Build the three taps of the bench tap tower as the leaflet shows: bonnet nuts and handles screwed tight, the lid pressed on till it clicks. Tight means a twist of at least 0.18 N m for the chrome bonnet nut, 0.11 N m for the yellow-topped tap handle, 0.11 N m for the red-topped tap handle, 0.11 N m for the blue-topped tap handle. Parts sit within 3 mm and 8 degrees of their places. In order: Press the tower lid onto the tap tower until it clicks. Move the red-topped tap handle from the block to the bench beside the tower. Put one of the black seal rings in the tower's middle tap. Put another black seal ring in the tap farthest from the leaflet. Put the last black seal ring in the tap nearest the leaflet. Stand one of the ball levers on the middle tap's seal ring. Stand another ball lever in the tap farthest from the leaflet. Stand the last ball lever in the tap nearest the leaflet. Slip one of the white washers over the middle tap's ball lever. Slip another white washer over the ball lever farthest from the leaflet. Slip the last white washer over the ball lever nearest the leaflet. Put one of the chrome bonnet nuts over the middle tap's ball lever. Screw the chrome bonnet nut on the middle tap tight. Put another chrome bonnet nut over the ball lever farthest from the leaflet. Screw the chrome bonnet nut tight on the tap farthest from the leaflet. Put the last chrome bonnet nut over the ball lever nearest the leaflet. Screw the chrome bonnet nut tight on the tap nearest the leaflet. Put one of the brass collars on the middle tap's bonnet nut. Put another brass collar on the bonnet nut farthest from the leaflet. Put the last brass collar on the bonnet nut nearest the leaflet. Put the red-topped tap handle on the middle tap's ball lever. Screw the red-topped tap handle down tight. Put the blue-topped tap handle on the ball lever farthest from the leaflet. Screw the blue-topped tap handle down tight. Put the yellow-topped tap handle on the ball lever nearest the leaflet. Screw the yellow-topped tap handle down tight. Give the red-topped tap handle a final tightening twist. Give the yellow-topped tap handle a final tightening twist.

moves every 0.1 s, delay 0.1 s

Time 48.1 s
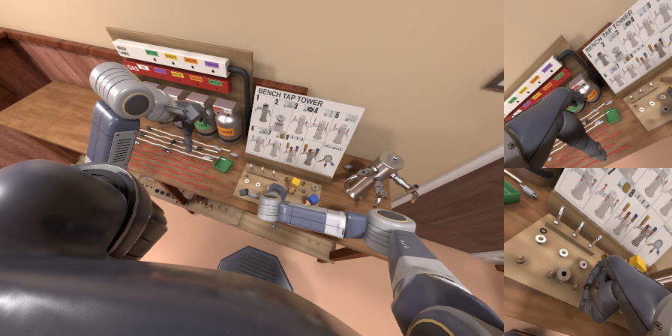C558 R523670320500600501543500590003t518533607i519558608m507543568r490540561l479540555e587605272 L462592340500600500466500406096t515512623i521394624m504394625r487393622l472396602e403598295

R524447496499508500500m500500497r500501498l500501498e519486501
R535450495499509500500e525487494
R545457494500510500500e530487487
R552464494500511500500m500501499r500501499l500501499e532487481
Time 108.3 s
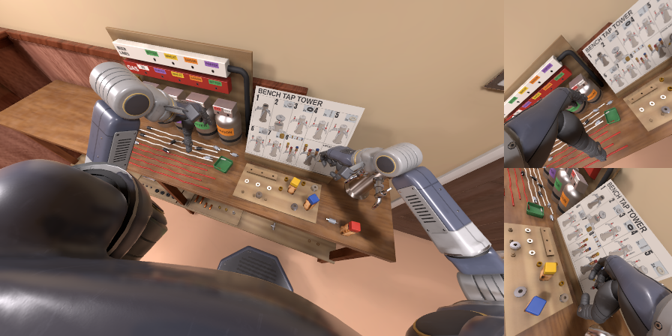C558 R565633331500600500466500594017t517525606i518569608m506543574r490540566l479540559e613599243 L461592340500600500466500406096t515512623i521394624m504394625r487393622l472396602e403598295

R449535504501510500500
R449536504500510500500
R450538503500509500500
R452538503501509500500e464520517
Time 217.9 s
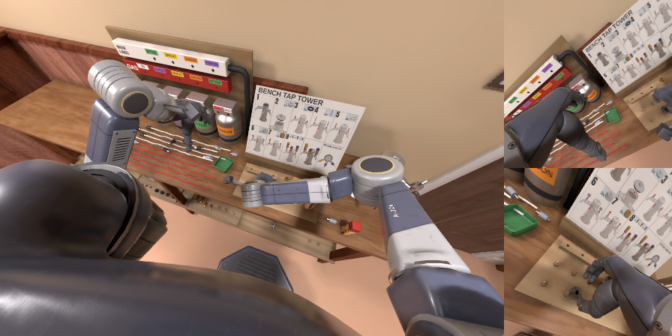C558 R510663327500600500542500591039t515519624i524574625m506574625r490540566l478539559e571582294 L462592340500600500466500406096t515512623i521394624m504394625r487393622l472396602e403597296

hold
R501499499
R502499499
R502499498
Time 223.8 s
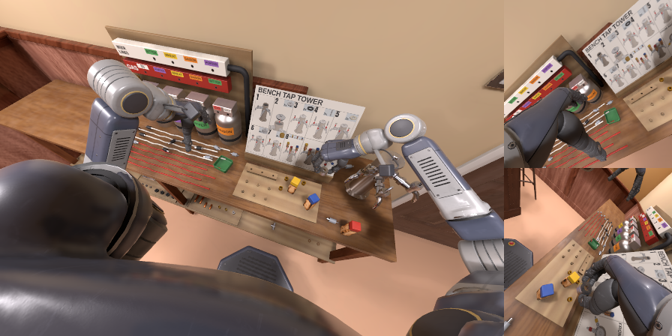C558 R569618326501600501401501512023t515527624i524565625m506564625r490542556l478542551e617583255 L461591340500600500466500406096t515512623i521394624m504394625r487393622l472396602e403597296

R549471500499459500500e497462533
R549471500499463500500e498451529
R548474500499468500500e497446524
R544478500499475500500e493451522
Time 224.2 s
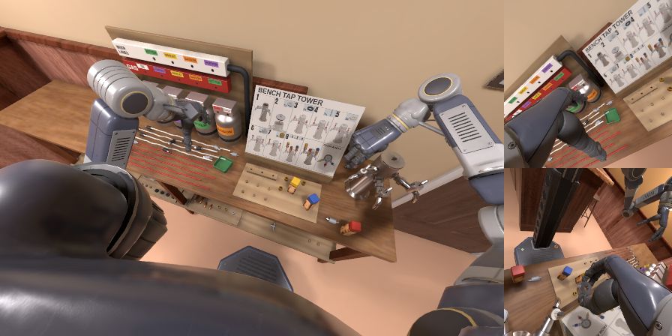C558 R590607326499600500410500457023t515527624i524565625m506564625r490542556l478542551e617564266 L461591340500600500466500406096t515512623i521394624m504394625r487393622l472396602e403597296

R533485500500484499500e492461515 Le501499500
R520492500500491499500e493471510
R509497499e495484508
Re497494505
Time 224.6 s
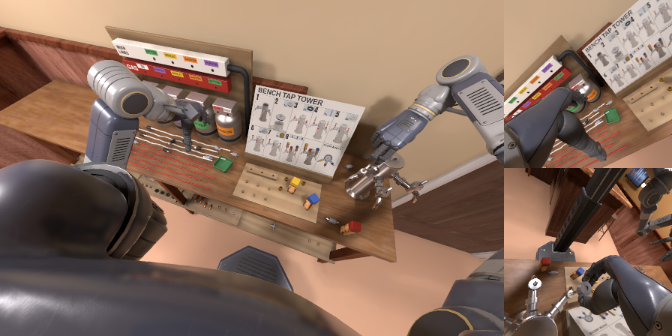C558 R601603326499600500418500443023t515527624i524565625m506564625r490542556l478542551e615551270 L461591340500600500466500406096t515512623i521394624m504394625r487393622l472396602e403597295

R500499499
hold
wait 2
R499500499t500514496m500495498r500501500
R498500498500499500500
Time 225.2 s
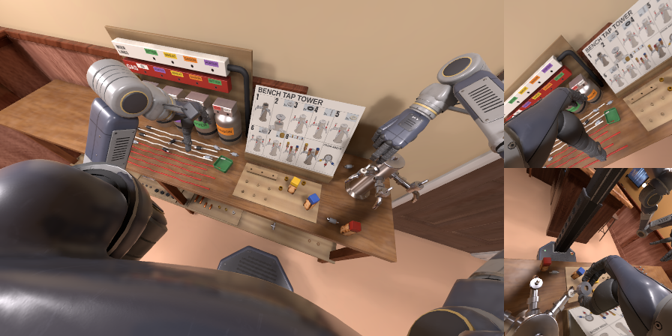C558 R601603326500600500418500443023t515527624i524565625m506564625r490542556l478542551e615551270 L461591340500600500466500406096t515512623i521394624m504394625r487393622l472396602e403597296

hold
hold
R500500499
R499505499
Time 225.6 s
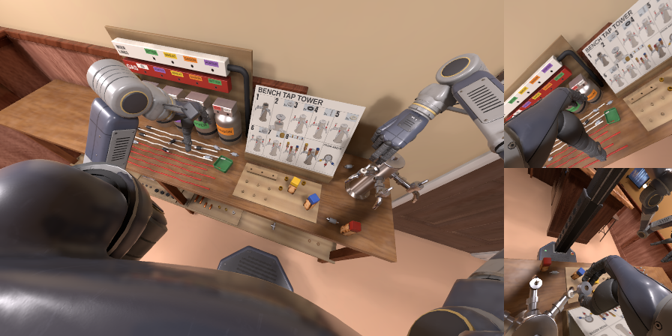C558 R600603326500600500418500442023t515527624i524565625m506564625r490543556l478542551e615551270 L461591340500600500466500406096t515512623i521394624m504394625r487393622l472396602e403597296

R498511499
R497512499
R498511500
R498508500
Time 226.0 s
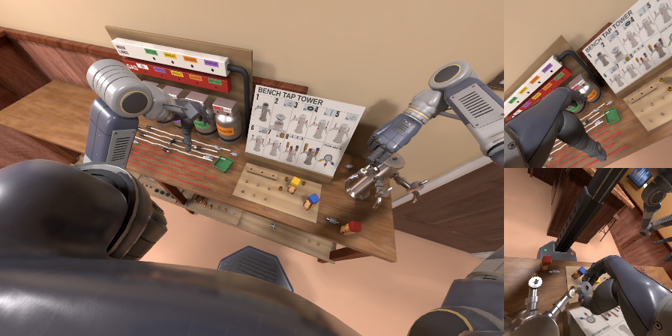C558 R600608327500600500418500442023t515527624i524565625m506564625r490543556l478542551e615554270 L461591340500600500466500406096t515512623i521394624m504394625r487393622l472396602e403597296

R499506499
R499508498
R500511498
R500513499
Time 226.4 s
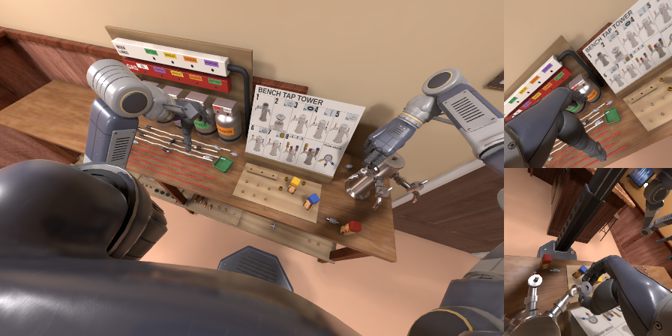C558 R599612327500600500418500442023t515527624i524565625m506564625r490543556l478542551e615556271 L461591340500600500466500406096t515512623i521394624m504394625r487393622l472396602e403597296

R500513499
R499512498
R500510498
R500508499
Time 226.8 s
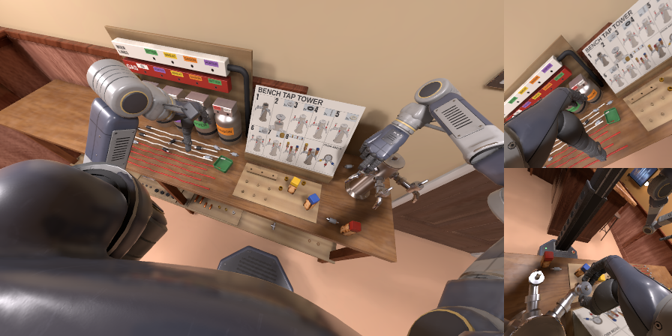C558 R599618327500600500418500442023t514527624i524565625m506564625r490543556l478542551e615559271 L461591340500600500466500406096t515512623i521394624m504394625r487393622l472396602e403597296

R500506499
R500504499
R500503499
hold
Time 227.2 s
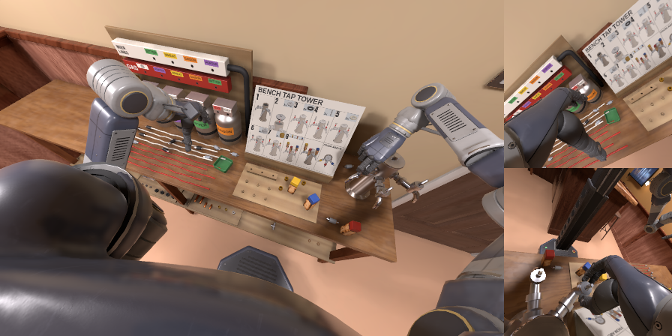C558 R599620327500600500418500442023t515527624i524565625m506564625r490543556l478542551e614561271 L461591340500600500466500406096t515512623i521394624m504394625r487393622l472396602e403597296

hold
hold
R499502498e499498501
R499504498
R500504498
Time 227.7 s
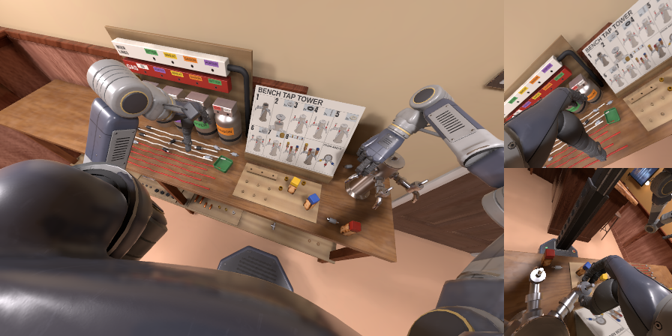C558 R599621327500600500418500442022t514527624i524565625m506564625r490543556l478542551e614560271 L461591340500600500466500406096t515512623i521394624m504394625r487393622l472396602e403597296

R500504498500502500500
R500502499500511500500
R499501499500520500500
R499501499501523500500t502513497i499492498
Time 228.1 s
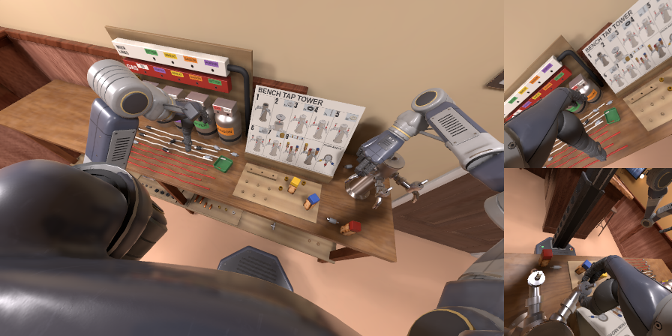C558 R599622327500600500410500456023t514527624i524565625m506564625r490543556l478542551e617562267 L461591340500600500466500406096t515512623i521394624m504394625r487393622l472396602e403597296

R500501499501520500500e510503484
R500501499500512501500
hold
R500501500500501500500t503514496
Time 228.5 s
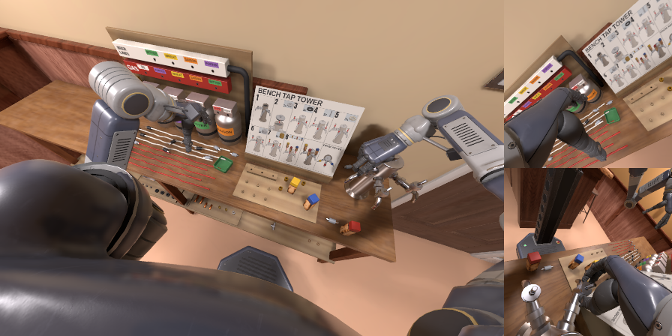C558 R599623327499600500404499473023t514527624i524564625m506564625r490543556l478542551e619563263 L461592340500600500466500406096t515512623i521394624m504394625r487393622l472396602e403597295

hold
R500499499
hold
R500500499
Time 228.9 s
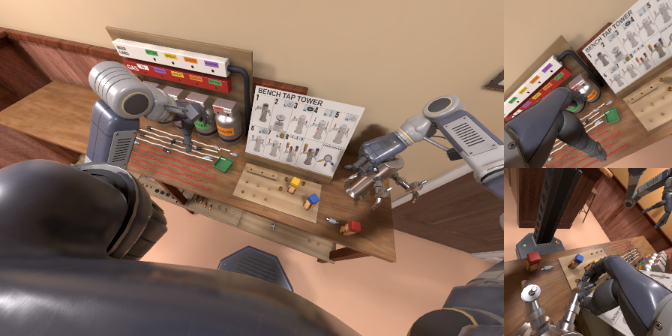C558 R599623327500600500404500474023t515527624i524565625m506564625r490543556l478542551e619563263 L461592340500600500466500406096t515512623i521394624m504394625r487393622l472396602e403597295

hold
Rt502512497i499493498m500496499
Rt501505499i499497499m500498499
Rt500499500i500501500m500501500
Rt500498500i500502500m500502500
Rt500497500i500503500m500503500
Rt500496500i500504500m500504500
Rt500493500i500508500m500508500r500499502l501498502
Rt500495500m500507500r500498506l500499502
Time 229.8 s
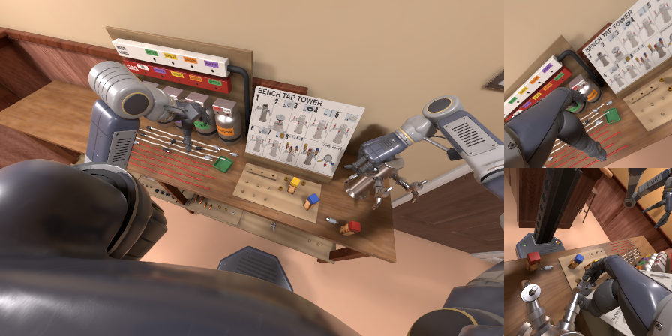C558 R599623327500600500404500474034t515521624i524571625m506570625r490542557l478541551e619563262 L461592340500600500466500406096t515512623i521394624m504394625r487393622l472396602e403597295

Rr500500505l501498505
Rm500502500r500499503l500499503
Rr500500502l501498503
R495500497r500500502l501499503
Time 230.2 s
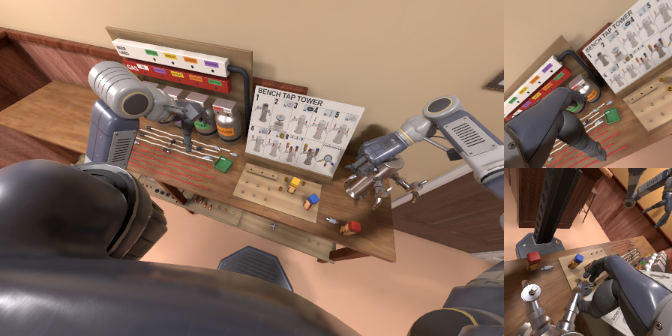C558 R599623327500600500404500474042t515518624i524575625m506575625r490541562l478539556e619563262 L461592340500600500466500406096t515512623i521394624m504394625r487393622l472396602e403597295

R490500495r500500502
R490500491r500500502
R493499487r500500502l500500501
R491499488r500500502l500500501
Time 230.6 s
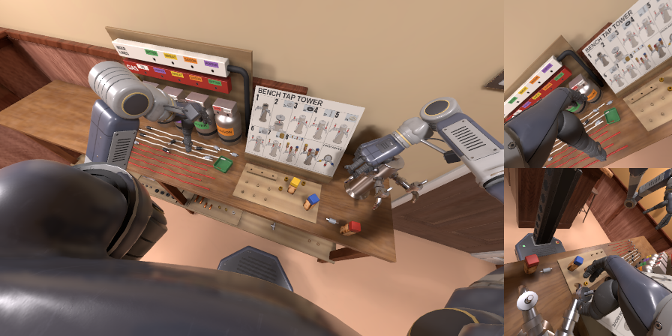C558 R596623323500600500403500474048t513512624i524575625m506575625r490541565l479539558e621564259 L461592340500600500466500406096t515512623i521394624m504394625r487393622l472396602e403597295

R486500491t503507500r500499501
R482499491t502510500r500499501l500501501
R479499491t500513500e502500495
R480499499t497514499e499499502
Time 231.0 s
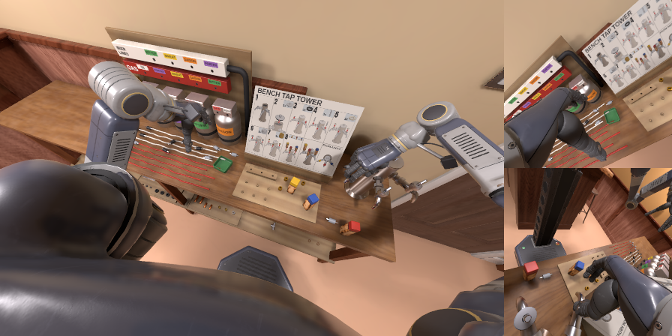C558 R590623320500600500403500474043t518517625i524575625m506575625r490540566l479539559e622565256 L461592340500600500466500406096t515512623i521394624m504394625r487393622l472396602e403598295

R484499509t497507499e495498511
R491500515t499499500
R500500518t499495500
R510499512
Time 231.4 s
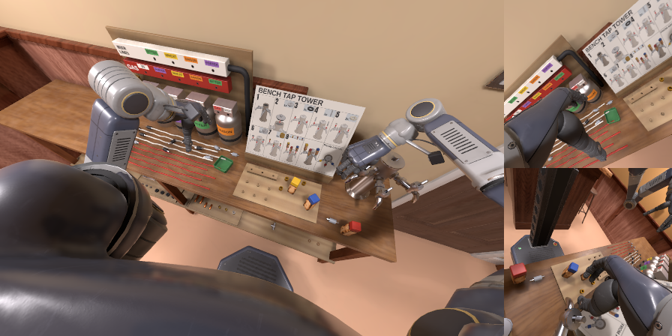C558 R586623326500600500403500474039t515521624i524575625m506575625r490540566l479539560e620564262 L461592340500600500466500406096t515512623i521394624m504394625r487393622l472396602e403597295

R516499503t500497500
R518500499
R518500499t502494501
R517500496t505491502
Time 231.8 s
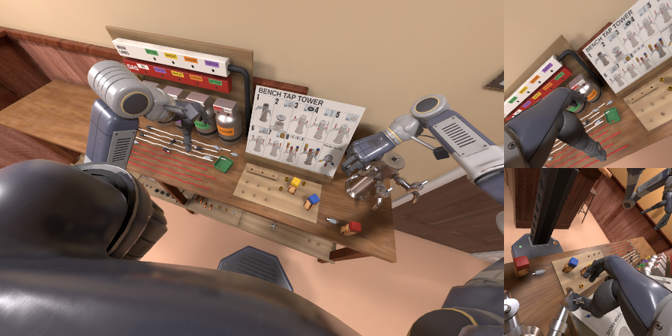C558 R593622328499600500404499473035t510525623i524575625m506575625r490540566l479539560e620564263 L462592340500600500466500406096t515512623i521394624m504394625r487393622l472396602e404597295

R515501490t507490502
R510501485t510491502
R502500482t512497501e507497486
R493499486t508502500
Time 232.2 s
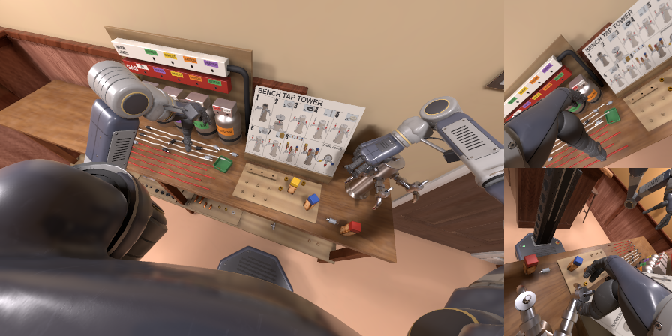C558 R596623323500600500404500474048t517512625i524575625m506575625r490540566l479539560e621564259 L461592340500600500466500406096t515512623i521394624m504394625r487393622l472396602e403597295

R487499492t503504500
R484500493t498505499
R483500492t495506499
R483500498t494505499
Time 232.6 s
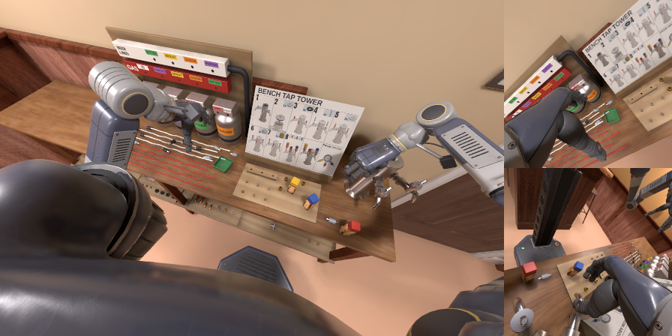C558 R590623320500600500404500474044t519516624i524575625m506575625r490540566l479539560e623565256 L461592340500600500466500406096t515512623i521394624m504394625r487393622l472396602e403597295

R485499508t495503500
R492499515t498501500
R500500517
R509500512t500499500e494495511
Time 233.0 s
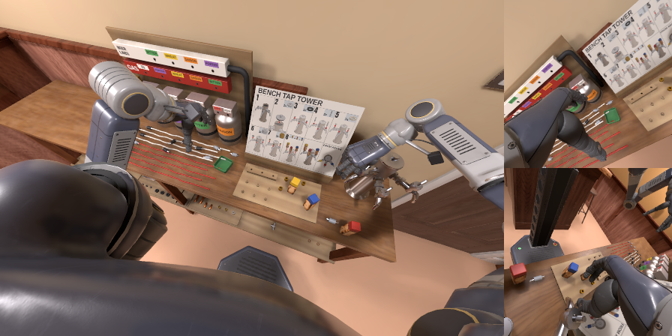C558 R586623326500600500404500474041t515519624i524575625m506575625r490540566l479539560e620565262 L461592340500600500466500406096t515512623i521394624m504394625r487393622l472396602e403597295

R516499504
R518499500
R518500499t502495501
R517501495t505493501
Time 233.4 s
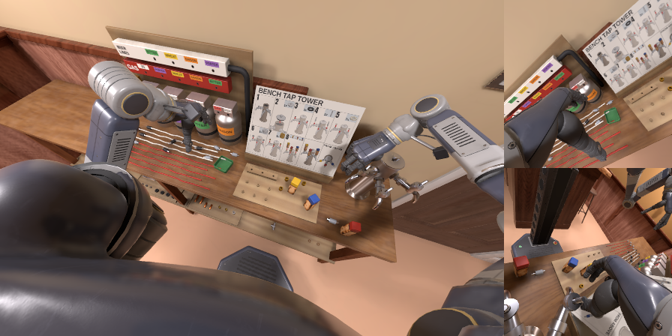C558 R593622328499600500404499473036t510524623i524575625m506575625r490540566l479539560e619564263 L462592340500600500466500406096t515512623i521394624m504394625r487393622l472396602e404597295

R515501490t507491501
R510501485t510493501
R501500482t511498501
R493499485t508502501
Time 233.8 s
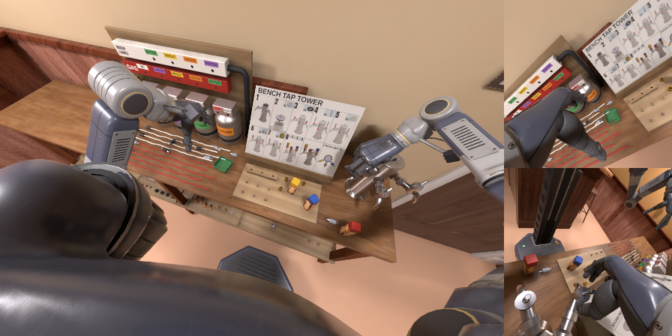C558 R596623323500600500404500474048t517512625i524575625m506575625r490540566l479539560e621564259 L461592340500600500466500406096t515512623i521394624m504394625r487393622l472396602e403597295

R487499491t504504500
R484500493t500505500e502499495
R483500493t498505500
R484499498t496504500
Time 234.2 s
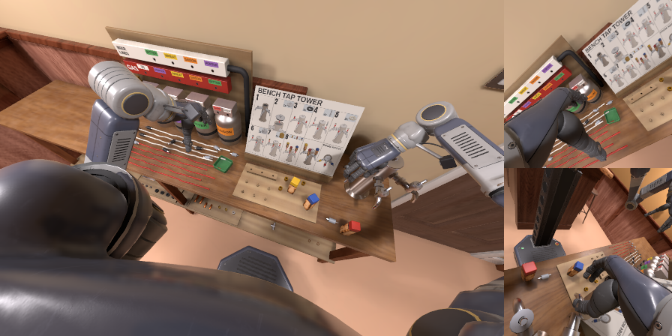C558 R590623320500600500404500474043t520517625i524575625m506575625r490540566l479539560e623564256 L461592340500600500466500406096t515512623i521394624m504394625r487393622l472396602e403597295

R485499507t496502499
R492499514t496501499
R500500517
R509500512
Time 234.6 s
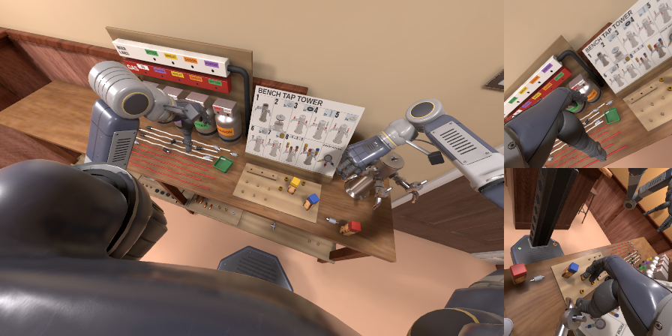C558 R586623326500600500404500474041t516519624i524575625m506575625r490540566l479539560e620565262 L461592340500600500466500406096t515512623i521394624m504394625r487393622l472396602e403597295

R516500504e498495504
R518499500t500498501e499497502
R519499500t501493501e499498501
R517501496t504489502
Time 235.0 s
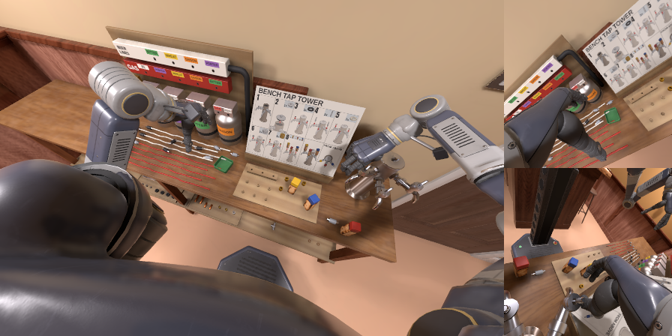C558 R593622328499600500404499473034t511527623i524575625m506575625r490540566l479539560e620564263 L462592340500600500466500406096t515512623i521394624m504394625r487393622l472396602e404597295

R515501490t506487502
R511501485t509489502
R503500482t512495501
R493499486t508501500
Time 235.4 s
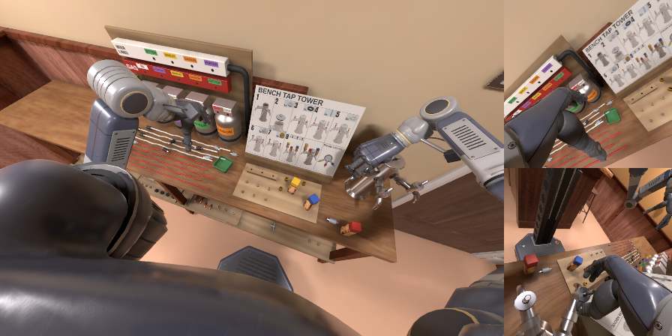C558 R596622323500600500404500474049t517511625i524575625m506575625r490540566l479539560e621564259 L461591340500600500466500406096t515512623i521394624m504394625r487393622l472396602e403597295

R487499492t502504500
R484500493t497506500
R482500492t495507499
R483499499t493507499e499499501
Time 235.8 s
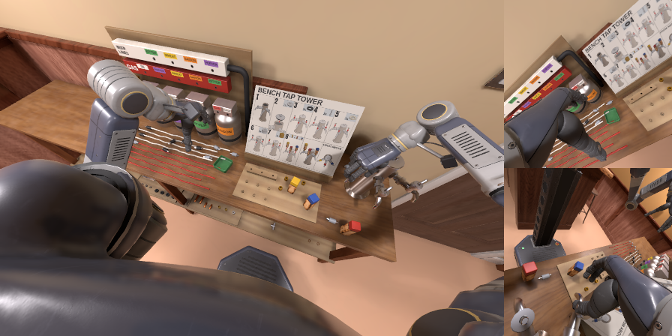C558 R590622320500600500403500474045t519515625i524575625m506575625r490540566l479539560e623565256 L461591340500600500466500406096t515512623i521394624m504394625r487393622l472396602e403597296

R485499508t494505499e495497510
R492500514t498501500
R500500517t501499500
R509499512
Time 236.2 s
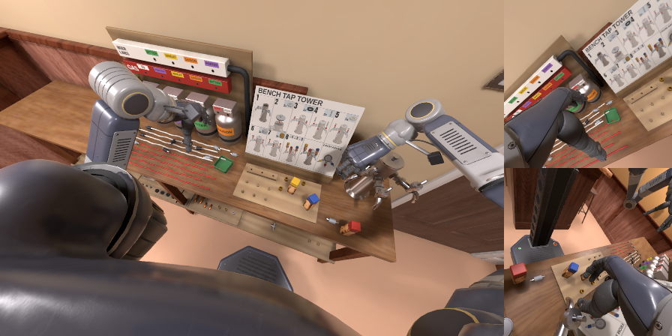C558 R586623326500600500404500474041t514519624i524575625m506575625r490540566l479539560e620565262 L461592340500600500466500406096t515512623i521394624m504394625r487393622l472396602e403597295

R516499504
R518499500
R518500500t502494501
R518500496t504491502
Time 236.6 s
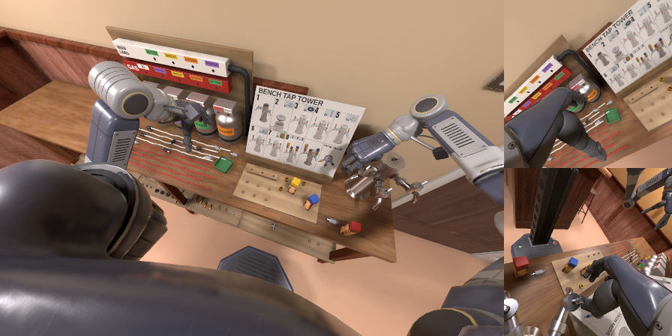C558 R593623328499600500404499473035t511525623i524575625m506575625r490540566l479539560e619565263 L462592340500600500466500406096t515512623i521394624m504394625r487393622l472396602e404597295

R516501490t506489502e504497493
R517502491t509490502e503496494
R518503496t511496501
R512502500t504501500
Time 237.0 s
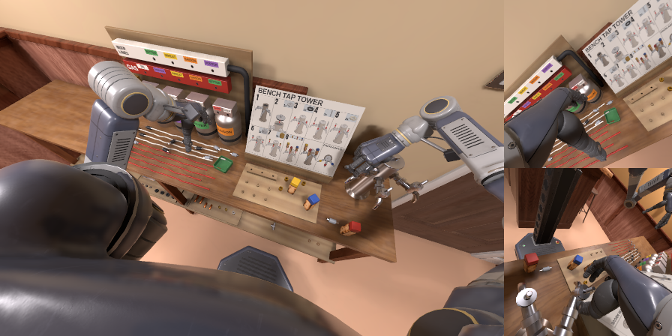C558 R599623326500600500404500474047t517513625i524575625m506575625r490540566l479539560e619563262 L461592340500600500466500406096t515512623i521394624m504394625r487393622l472396602e403597295

Rt498504499
hold
R499500499t497503500
hold
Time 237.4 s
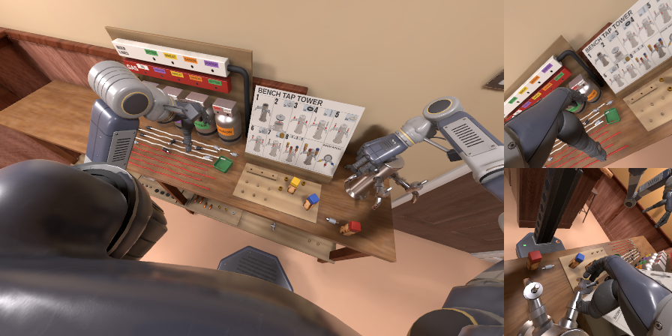C558 R600624327500600500404500474043t515517624i524575625m506575625r490540566l479539560e619564263 L461592340500600500466500406096t515512623i521394624m504394625r487393622l472396602e403597295

hold
R493498496
R486496494
R488497490
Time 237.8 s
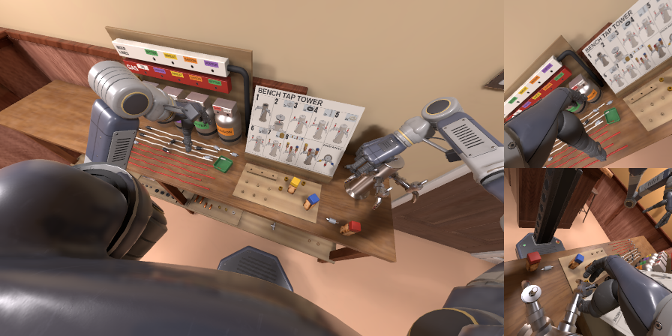C558 R597623326500600500403500474043t515517625i524575625m506575625r490540566l479539560e620564261 L461592340500600500466500406096t515512623i521394624m504394625r487393622l472396602e403597295

R492498487
R490499489t501505499
R486499492t502508499
R482499491t501511499
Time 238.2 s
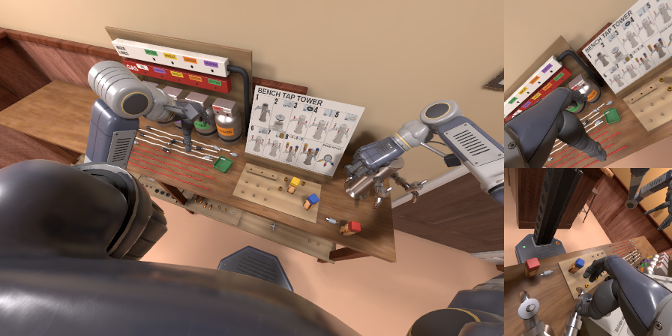C558 R594623321500600500403500474050t517510625i524575625m506575625r490540566l479539560e622564257 L461592340500600500466500406096t515512623i521394624m504394625r487393622l472396602e403597295

R479499492t498513499e502498495
R480499501t496512499
R485499511t498502500
R494500516t499497500
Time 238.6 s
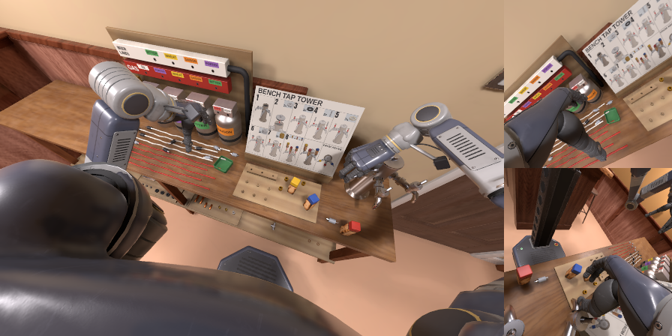C558 R586623322500600500404500474037t515523624i524575625m506575625r490540566l479539560e622565259 L461592340500600500466500406096t515512623i521394624m504394625r487393622l472396602e403597295

R503500516
R511499510
R517499502
R518499500t501497501
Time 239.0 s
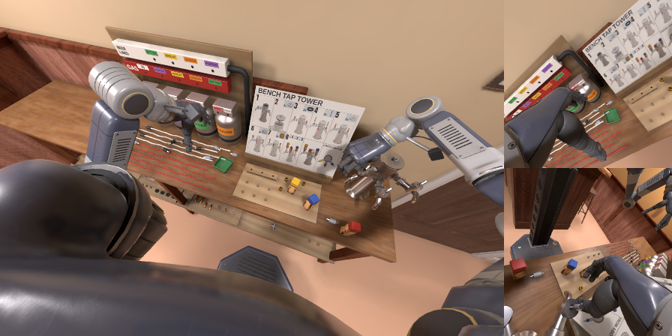C558 R590623327499600500404499473036t512525623i524575625m506575625r490540566l479539560e619565263 L461592340500600500466500406096t515512623i521394624m504394625r487393622l472396602e403597295

R518500500t503493502
R517500495t506489502
R515501488t508489502e505497492
R509501483t510491501e507497488
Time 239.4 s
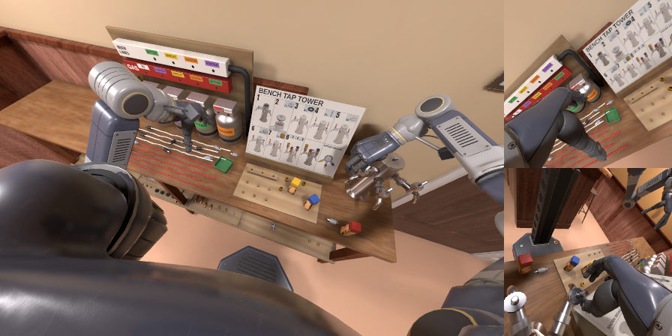C558 R596623326500600500404500473044t508517624i524575625m506575625r490540566l479539560e620564261 L461592340500600500466500406096t515512623i521394624m504394625r487393622l472396602e404597294

R501501482t512496501
R492500487t507502500
R487500493t501504500
R484500493t497505499
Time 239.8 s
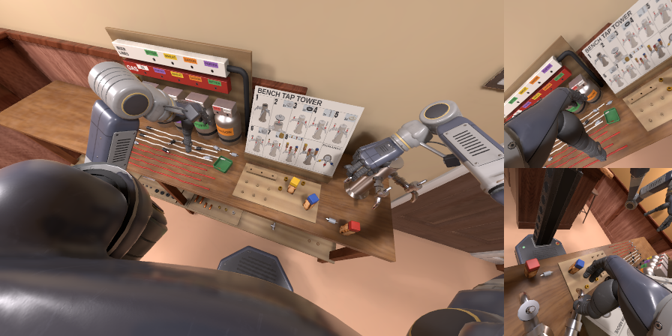C558 R593623322500600500404500474048t521512625i524575625m506575625r490540566l479539560e622564258 L461592340500600500466500406096t515512623i521394624m504394625r487393622l472396602e403598295

R482500493t494506499
R483499500t494506499
R486499509e495497511
R494499515t499501500
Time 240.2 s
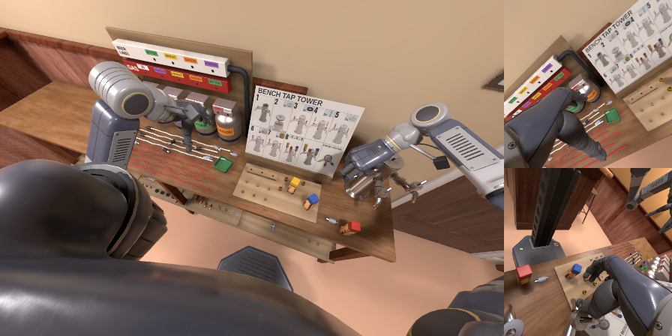C558 R586623322500600500403500474041t515519624i524575625m506575625r490540566l479539560e622565258 L461592340500600500466500406096t515512623i521394624m504394625r487393622l472396602e403597295

R502499517
R511499510
R517500502
R518500500t501498501
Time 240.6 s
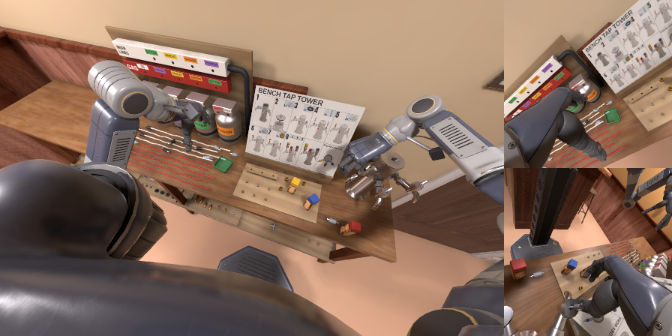C558 R590623327499600500404499473035t512525623i524575625m506575625r490540566l479539560e620564262 L461592340500600500466500406096t515512623i521394624m504394625r487393622l472396602e403597295

R518500500t503492501
R517500495t506490502
R514501489t507489502
R508502484t509492501e506499488
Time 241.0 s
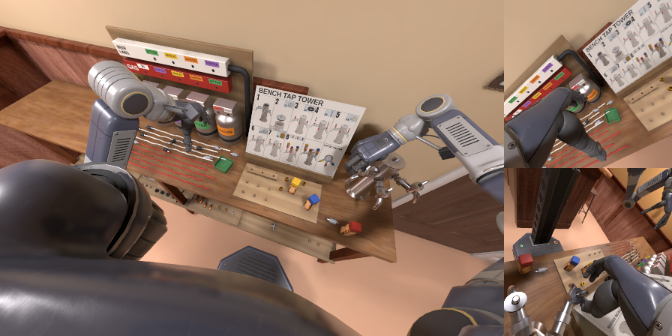C558 R596622326500600500404500473044t509516624i524575625m506575625r490540566l479539560e620564261 L461592340500600500466500406096t515512623i521394624m504394625r487393622l472396602e403597295

R500502482t510497501e507498486
R492500487t507502500
R487499492t503504500
R484499493t501504500
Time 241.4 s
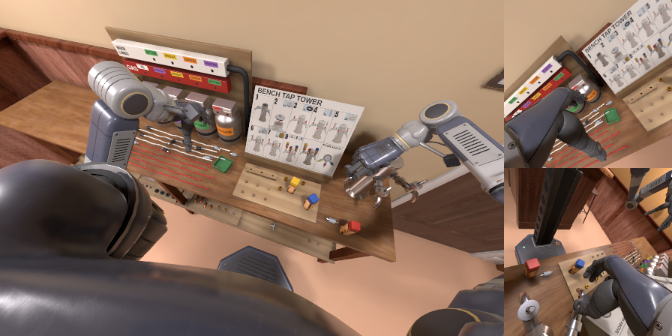C558 R593623322500600500404500474048t521512625i524575625m506575625r490540566l479539560e622564258 L461592340500600500466500406096t515512623i521394624m504394625r487393622l472396602e403597296

R482500493t498505500
R484499500t496505500
R487499509t495503499
R494500515
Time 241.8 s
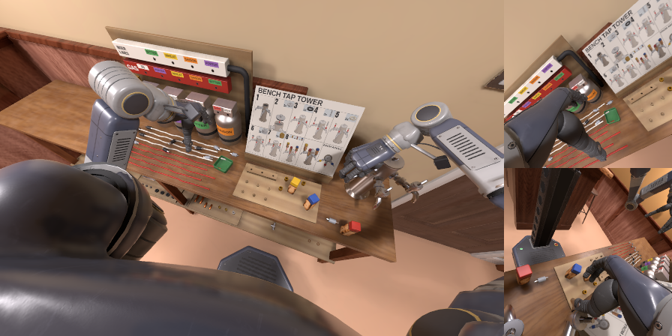C558 R586623322500600500404500474042t518518625i524575625m506575625r490540566l479539560e622565258 L461592340500600500466500406096t515512623i521394624m504394625r487393622l472396602e403597295

R502500517
R511499510t499500500e495495510
R516499502
R518499500
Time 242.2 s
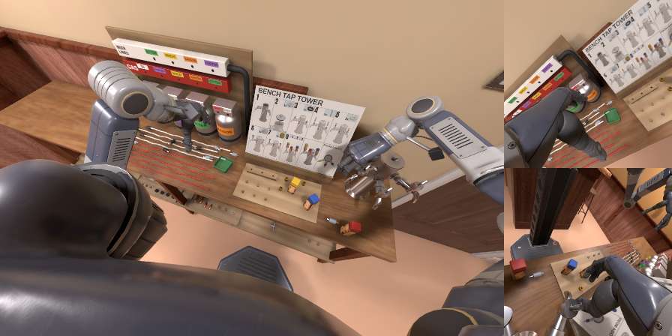C558 R590623327499600500404499473035t513525623i524575625m506575625r490540566l479539560e620564262 L461592340500600500466500406096t515512623i521394624m504394625r487393622l472396602e403597295

R518499499t502492501
R517500495t504489502
R515502489t506488502
R510502484t510489502
